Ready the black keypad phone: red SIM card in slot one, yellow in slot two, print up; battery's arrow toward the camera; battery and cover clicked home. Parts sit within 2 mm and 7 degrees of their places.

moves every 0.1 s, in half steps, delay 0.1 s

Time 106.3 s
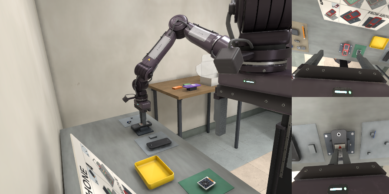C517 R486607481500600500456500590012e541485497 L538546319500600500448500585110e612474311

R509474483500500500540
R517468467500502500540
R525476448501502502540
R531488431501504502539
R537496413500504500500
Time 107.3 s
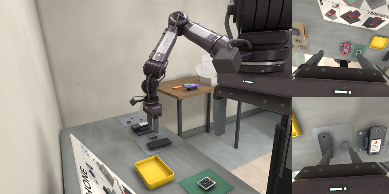C517 R499602448500600500461500592057e538482490 L537546319500600500448500585110e612473311

R520498456498504501500
R513498474
R507498489
hold
hold
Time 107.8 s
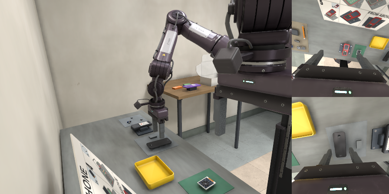C517 R504602437500600500463500593057e535481485 L538546319500600500448500585110e612473311

hold
hold
R502498499
R500498500
hold
R502498499
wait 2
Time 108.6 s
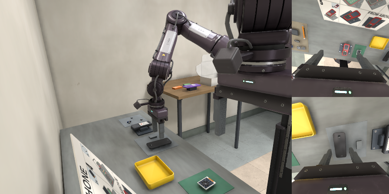C517 R504602437500600500463500593057e535481485 L538546319500600500448500585110e612473311

hold
R504500500
R504510500
R504518500
R503524498502498499500
R502528499
R503528501
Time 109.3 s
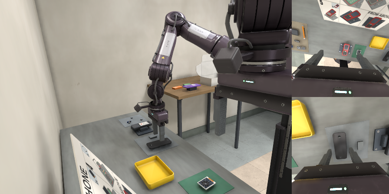C517 R504605437500600500463500593057e533483483 L538546319500600500448500585110e612473311

R503524501
R503518501
R504512500
R503504498
R502500499
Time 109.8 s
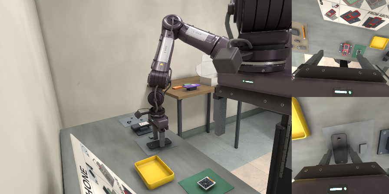C517 R504612437500600500462500593057e530486481 L538546319500600500448500585110e612473311

hold
hold
R503498501500500500488
hold
hold
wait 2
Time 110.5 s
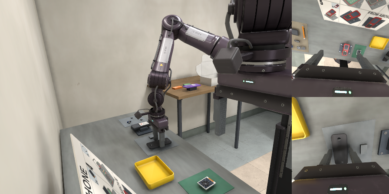C517 R504612437500600500462500593048e529486481 L538546319500600500448500585110e612473311

hold
R503498498500500500497
hold
R503498501
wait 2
R502490499
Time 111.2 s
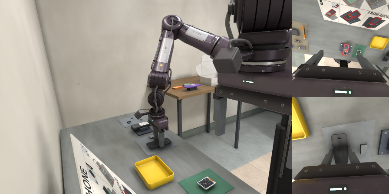C517 R504612437501600500462500593047e529486481 L538546319500600500448500585110e612473311

R502478499
R502464503
R501456509
R494460522
R485472537
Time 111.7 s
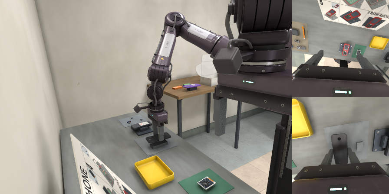C517 R504604438500600500462500593047e533483484 L538546319500600500448500585110e612473311

R474486555500496500500
R467496570
R462498585500496500500
R456498595501494502500
R458498594503494501500
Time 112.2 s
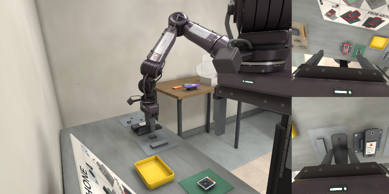C517 R494602457501600500459500591047e539482492 L537546319500600500448500585110e612473311

R461496588502496499500e503500501
R466496573500496500500
R475498556
R486498539
R493498523
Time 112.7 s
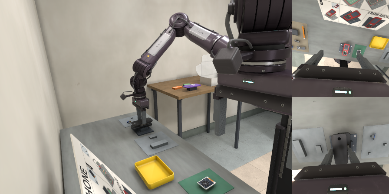C517 R484602477501600500456500590047e541483495 L538546319500600500448500585110e612474311

R497496511
hold
R504498500
hold
hold
hold
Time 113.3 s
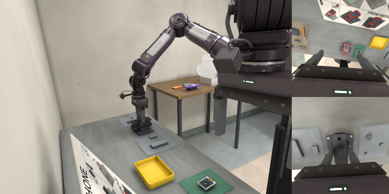C517 R483602480501600500456500590047e541483495 L538546319500600500448500585110e612474311

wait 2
R504500500
R504504500
R504508500
R503508501
R503510501
R502512499
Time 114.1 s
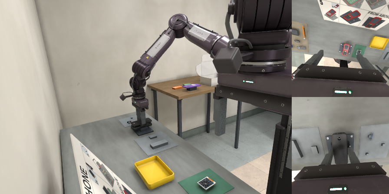C517 R484604480501600500456500590047e540484495 L538546319500600500448500585110e612474311

R503510498
R504508500
R503508501
R503508501
hold
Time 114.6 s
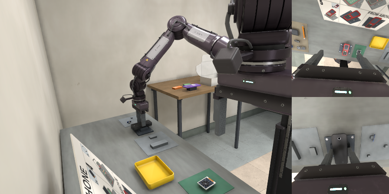C517 R484607480501600500456500590047e539486495 L538546319500600500448500585110e612474311

R504504500
hold
R504506500
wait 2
R504502500500498500517
R504500500
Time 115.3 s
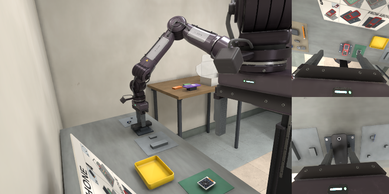C517 R483608480500600500456500590047e539487495 L538546319500600500448500585110e612474311

R504498500
hold
R503490501
R504476500
R504458500
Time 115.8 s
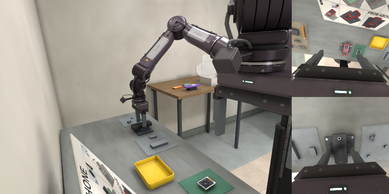C517 R483607480501600500455500590064e539486495 L538546319500600500448500585110e612474311

R503442498
R504424500
R502414499
R503422501
R504436500
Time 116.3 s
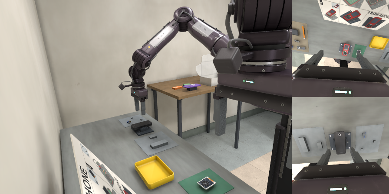C517 R483588480500600500455500589064e546477495 L538546319500600500448500585110e612474311

R504454500500500500500
R503472501
R502488499
R502496499
hold
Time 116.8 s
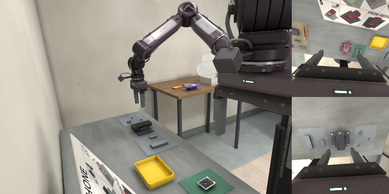C517 R484580480500600500455500589064e551472494 L538546319500600500448500585110e612474311

hold
hold
hold
R504498500
hold
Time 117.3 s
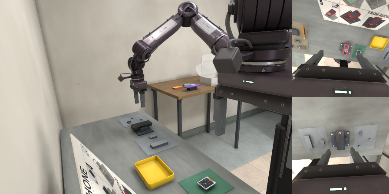C517 R484580480500600500455500589064e551472493 L538546319500600500448500585110e612474311

hold
hold
hold
hold
hold
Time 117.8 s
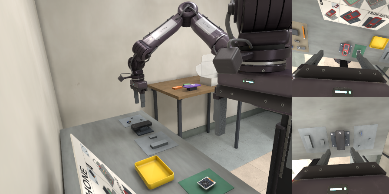C517 R484580480500600500455500589064e551472494 L538546319500600500448500585110e612474311

done
